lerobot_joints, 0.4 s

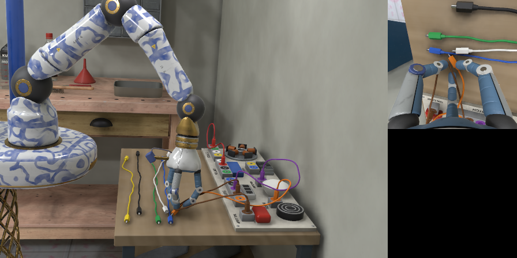R joints 0 42 -12 103 -6 37 -82, 514 -120 32, -4 -20 -98, 19 96 -20, 19, tips 0 -18 145, 14 8 145, -16 9 146. Torso joints 530. Base. Camera 665 -1264 562, -10 96 -27, 99 13 6
{"j1.pos": -0.3, "j2.pos": 41.9, "j3.pos": -11.8, "j4.pos": 102.7, "j5.pos": -6.5, "j6.pos": 36.6, "j7.pos": -82.0, "grip.pos": 13, "thumb_x.pos": 0.0, "thumb_y.pos": -18.5, "thumb_z.pos": 145.3, "index_x.pos": 13.9, "index_y.pos": 8.1, "index_z.pos": 145.2, "middle_x.pos": -15.8, "middle_y.pos": 8.9, "middle_z.pos": 145.6, "t1.pos": 529.8, "forward.pos": 0.0, "left.pos": 0.0, "turn_left.pos": 0.0}

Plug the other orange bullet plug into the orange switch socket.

{"j1.pos": -0.1, "j2.pos": 38.9, "j3.pos": -11.6, "j4.pos": 101.6, "j5.pos": -6.8, "j6.pos": 40.6, "j7.pos": -82.6, "grip.pos": 21, "thumb_x.pos": 0.0, "thumb_y.pos": -22.2, "thumb_z.pos": 146.6, "index_x.pos": 20.3, "index_y.pos": 11.3, "index_z.pos": 146.3, "middle_x.pos": -19.6, "middle_y.pos": 11.1, "middle_z.pos": 146.9, "t1.pos": 529.8, "forward.pos": 0.0, "left.pos": 0.0, "turn_left.pos": 0.0}
